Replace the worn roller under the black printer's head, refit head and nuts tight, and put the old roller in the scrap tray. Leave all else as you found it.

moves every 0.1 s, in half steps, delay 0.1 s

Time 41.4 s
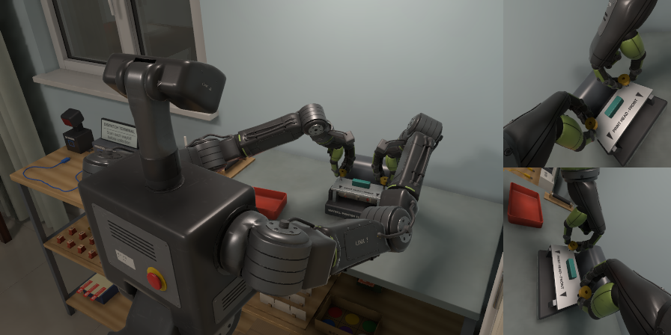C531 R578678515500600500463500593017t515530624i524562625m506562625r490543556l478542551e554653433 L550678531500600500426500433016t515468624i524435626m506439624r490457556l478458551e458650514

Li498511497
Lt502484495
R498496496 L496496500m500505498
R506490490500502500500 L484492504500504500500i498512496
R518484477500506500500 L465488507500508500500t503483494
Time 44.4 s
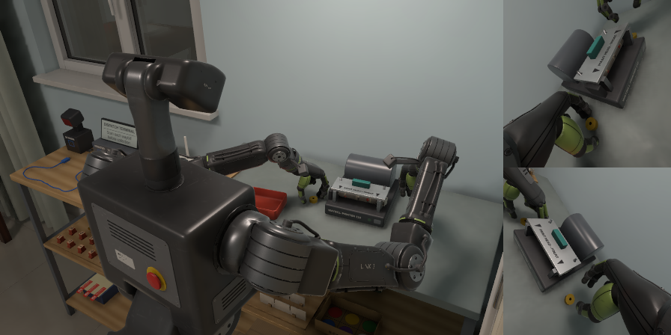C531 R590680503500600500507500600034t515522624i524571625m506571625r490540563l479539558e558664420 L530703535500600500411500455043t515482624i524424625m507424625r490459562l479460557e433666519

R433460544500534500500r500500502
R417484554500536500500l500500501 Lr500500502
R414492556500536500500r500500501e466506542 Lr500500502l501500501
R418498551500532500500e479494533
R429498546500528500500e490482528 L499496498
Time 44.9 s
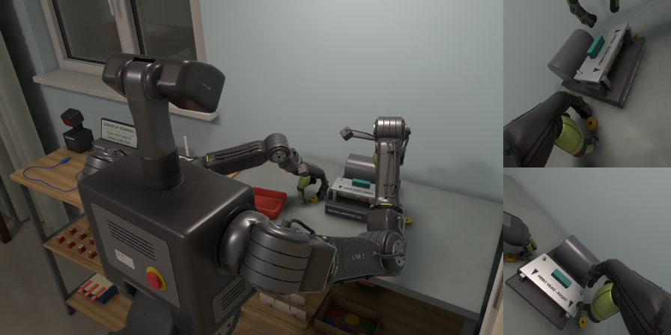C531 R572675515500600500535500594034t515522624i524571625m506571625r490540565l478539559e551665428 L530703535500600500411500455042t515482624i524425625m507424625r490459565l479461559e433666519

R450500530501520502500e496484518
R472504516501512502500e497492508
R489504505
hold
hold
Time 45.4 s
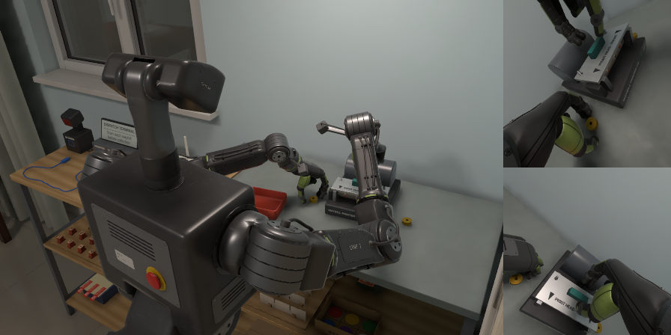C531 R563676521500600500547500588034t515522624i524571625m506571625r490540566l478539560e550662432 L530703535500600500411500455042t515482624i524425625m507424625r490459565l479461559e433666519

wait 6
R501498497
hold
hold
hold
R498516496t500505500i500495500m500496501
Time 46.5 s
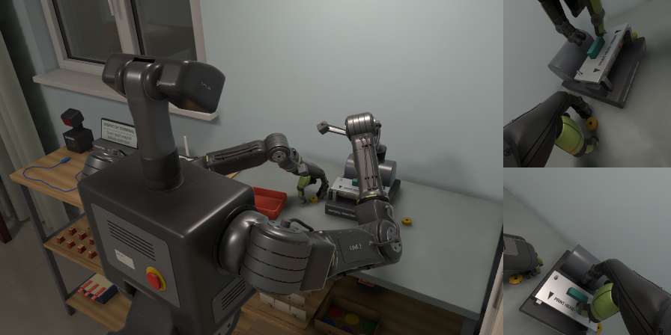C531 R563676521500600500547500588034t515522624i524571625m506571625r490540566l478539560e550662432 L530703535500600500411500455042t515482624i524425625m507424625r490459565l479461559e433666519

R498532496
R498532496t500505500i500495500m500495500
R498522496t500504500i500495500m500494500
Rt500504500i500495500m500494500
R499502498t500504500i500494500m500495500
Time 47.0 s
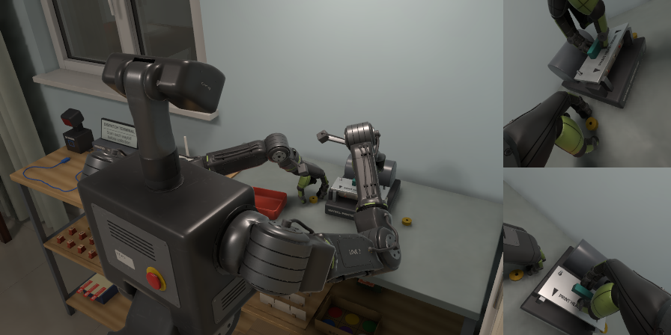C531 R563682520500600500547500588019t515529624i524563626m506563626r490540566l478539560e549666430 L530703535500600500411500455042t515482624i524425625m507424625r490459565l479461559e433666519

Rt500504500i500494500m500494500
Rt500504500i500494500m500494500
Rt500505500i499499500m500499500
Rt500506498i499496498m500496498
Rt502517494i498490496m499491495r500500498l501501498
Rt503527488i497485494m499485492r500500497
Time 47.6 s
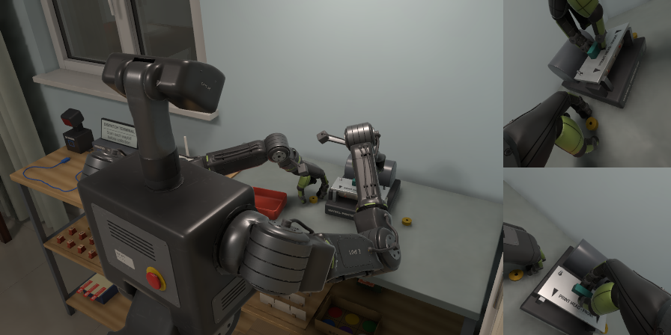C531 R563683520500600500547500588010t515534624i524558625m507559626r490540565l479539559e549666430 L530703535500600500411500455042t515482624i524425625m507424625r490459565l479461559e433666519

Rt504529487i496484493m499484492r500500497l501500497
Ri497484493r500500497l501500497
Rr500500497
Rr500500497l500500498
Ri496484494l502498502
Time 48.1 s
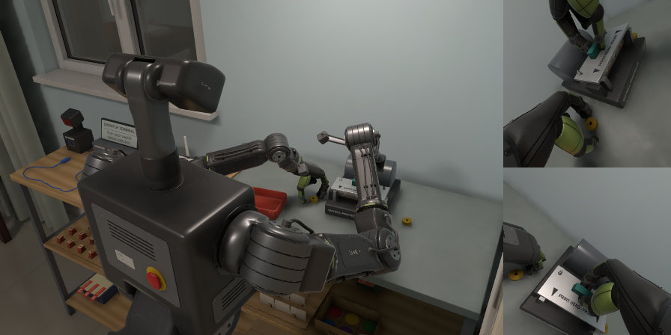C531 R563683520500600500547500588008t516535624i525557625m509558625r490540560l479539555e549666430 L530703535500600500411500455042t515482624i524425625m507424625r490459565l479461559e433666519

Rt502529487i496486495
hold
Rl501499503
Rl501499503
Rl502498503
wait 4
R497486499 L499496498
R497474499 L499492498
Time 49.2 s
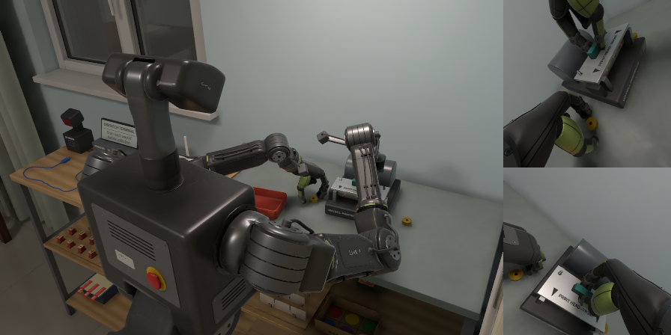C531 R563682520500600500547501588008t516535624i525558626m509558625r490540560l481535560e549666430 L530703535500600500411500455042t515482624i524425625m507424625r490459565l479461559e433666519

R498460496 L499476498504498498500
R504454494 L496456497506494495500
R529458487 L495428496509488491500
R558468477 L497408495511482490500e505474513
R586484467 L510404488513478486500e518472509
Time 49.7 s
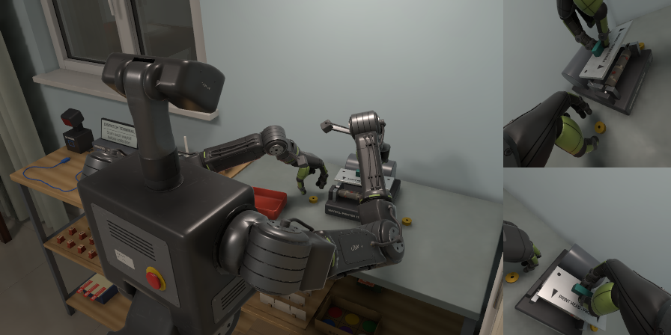C531 R569673518500600500547500588008t515535624i525558626m509558625r490540560l481535560e553661430 L530689535506600506415508448042t515482624i524425625m507424625r490459566l479461559e433663521

R602496461 L522418477515476486500
R610502459 L542450463516474483500
R607502458 L556480455516472483500
R600500462 L564494449518472482500
R588500466 L564498449518472482500
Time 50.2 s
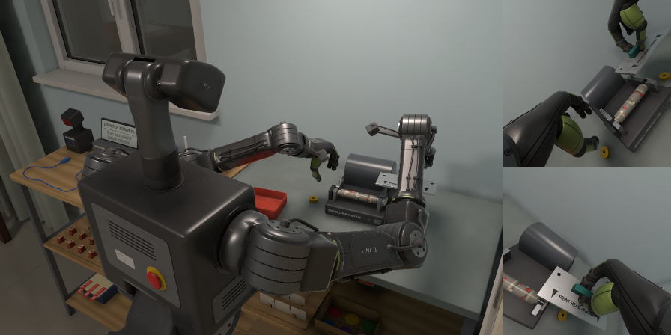C531 R597674508499600500547501588008t515535624i525557626m509558625r490540560l481535560e560656423 L543677527517596523433529432042t515482624i524425625m507424625r490459566l479461559e446662515

R563498474 L563500447518470482500e578504446
R536498483 L562502450518472482500e576498443
R514496493 L555512454517476485500e566488450
L543526465513480486500e553478464
L522530482509486491500e531480482
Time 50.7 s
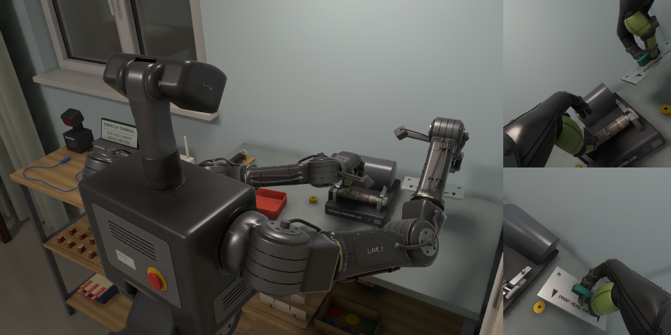C531 R607674504500600500547500588008t515535624i525557626m509558625r490540560l481535560e563653421 L558679516523589540454546424042t515482624i524425625m507424625r490459566l479461559e462662504

L504528495504494495500e513486495
L496516500e503494501
Le501496502
hold
hold
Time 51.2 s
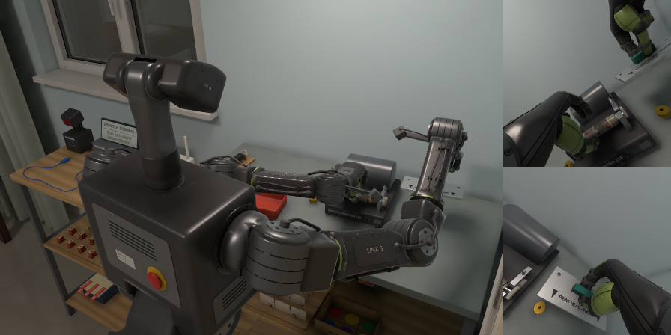C531 R607674504500600500547500588008t515535624i525557626m509558625r490540560l481535560e562653421 L559684515524586544459550424042t515482624i524425625m507424625r490459566l479461559e465659502

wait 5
R496494500
hold
hold
R496496500
hold
L497500499t500494500i500506500m500505500
L500516504t500488500i500512500m500511500e504498498
L502532508t500489500i500512500m500511500e504494500
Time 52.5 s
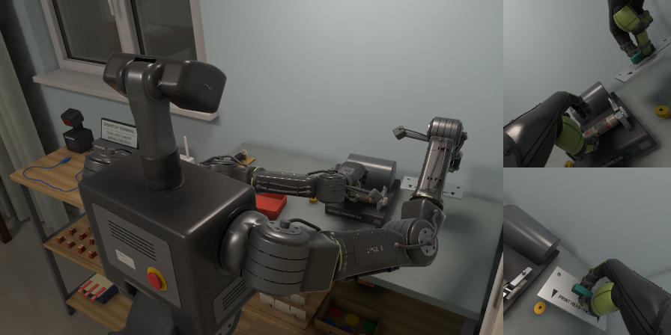C531 R607674505500600500547500588008t515535624i525557626m509558625r490540560l481535560e562653421 L560684515523587544459550424040t515480624i524426625m506425625r490459566l479461559e465659502

L502532508t500489500i500511500m500511500e505490502
L500520504t500497500i500506500m500504500e504492500
L497510504t500502500i499501500e504496500
L496506502t501492498i498506498m500503499l500500499
Lt502482494i498510496m499507497r500500497l500500497
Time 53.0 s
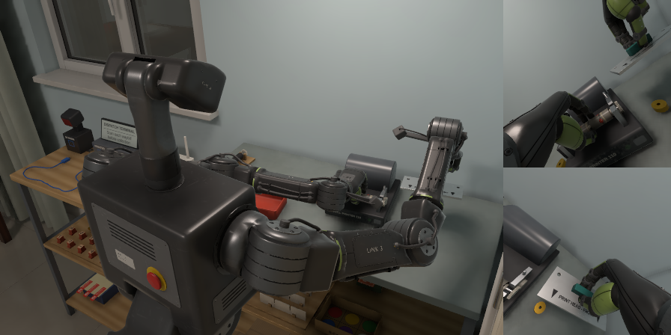C531 R607674504500600500547500588008t515535624i525557626m509558625r490540560l481535560e562653421 L560690516524586545459551424019t515471625i524437626m507437625r490459566l479461559e466657503

Lt503476491i498514495m499511495
Lr500500497l501500497
Lm499511496r500500497l501499498
Li498514495l501499498
Lr500500497l500500498
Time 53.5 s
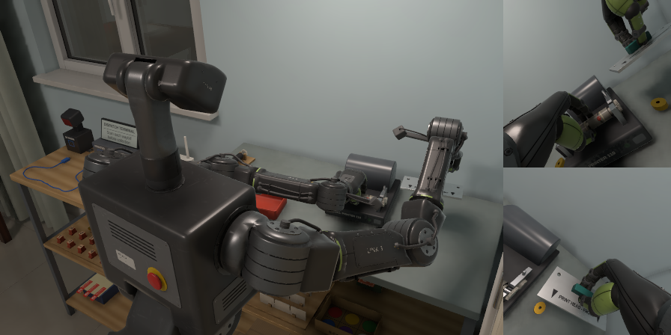C531 R607674505500600500547500588008t515535624i525557626m509558625r490540560l481535560e562653422 L560691516524587544459550424015t515468624i524438626m506438625r490460562l479460555e466657503

hold
Lr500499497l500500498
hold
hold
L497484499r500499498l500499499
L497468499e506476508
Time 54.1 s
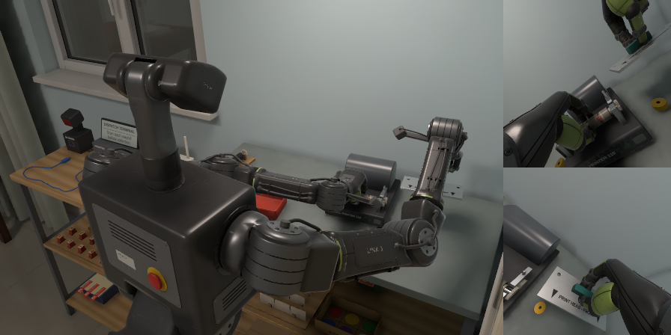C531 R607674505500600500547500588008t515535624i525557626m509558625r490540560l481535560e562653421 L560691517523587544459550424015t515469624i525439626m506438625r490459557l479460552e466657503

L496454497e509460513
L491450500e504462516
L465454507504498498500e482488525
L436462515509498495500e457508538
L410476522512498494500e435514549
